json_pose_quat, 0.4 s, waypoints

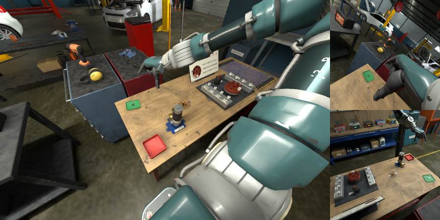R 522 -272 1239, 31 14 -94, 91 25 33, 72, tips 15 -12 123, 16 106 124, 6 44 75, -10 40 66, -21 39 60. Base. Head -38 50. Camera 113 -53 1552, 50 -39 -77, -62 -79 0
{"arm": {"position": [0.522, -0.272, 1.239], "rotation": [0.083, 0.593, 0.787, 0.150], "gripper": 0.072, "thumb": [0.015, -0.012, 0.123], "index": [0.016, 0.106, 0.124], "middle": [0.006, 0.044, 0.075], "ring": [-0.010, 0.040, 0.066], "little": [-0.021, 0.039, 0.060]}, "base": [0.000, 0.000, 0.000], "head": [-0.664, 0.874]}

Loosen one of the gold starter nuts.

{"arm": {"position": [0.422, -0.331, 1.157], "rotation": [0.007, 0.426, 0.905, 0.006], "gripper": 0.071, "index": [0.015, 0.106, 0.124]}, "head": [-0.661, 0.873]}
